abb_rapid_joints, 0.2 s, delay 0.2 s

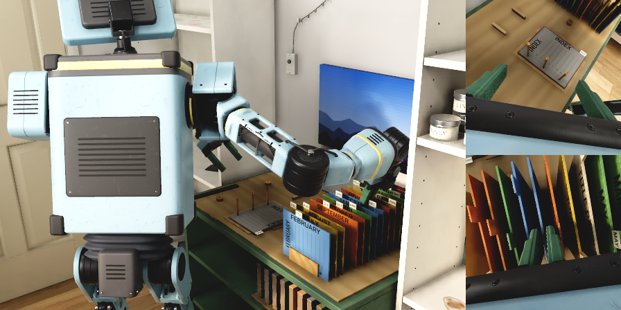R joints -50 37 76 94 -84 90 94, 64 -666 173, 32 26 -91, 63 -78 0, 12. L joints 82 -6 -85 74 -85 54 -44, 356 -246 177, -30 -65 -70, -91 41 1, 110. Torso joints 477. Base. Camera -1315 -407 817, 94 8 -34, 8 -100 -4
T_ROB_R: MoveAbsJ [-50.0,36.9,75.9,93.6,-83.9,89.8,93.9], vmax, fine, tool0;
T_ROB_R: g_MoveTo 12.2;
T_ROB_L: MoveAbsJ [82.3,-6.2,-85.4,74.3,-84.9,54.3,-44.5], vmax, fine, tool0;
T_ROB_L: g_MoveTo 110.0;
Set_torso [477.4];
Set_base [0.0,0.0,0.0];

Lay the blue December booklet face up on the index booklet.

T_ROB_R: MoveAbsJ [-47.3,36.5,70.1,90.7,-86.2,85.9,90.9], vmax, fine, tool0;
Set_base [-0.1,0.0,0.0];
